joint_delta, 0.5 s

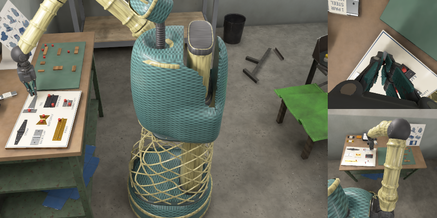R joints 138 3 26 100 -27 -46 103, 740 -20 71, 0 -1 -100, -91 -42 0, 8. Torso joints 500. Base. Camera -41 1354 1208, 4 -74 -67, -100 -5 0

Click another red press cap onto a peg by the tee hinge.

R495496499501500508501496
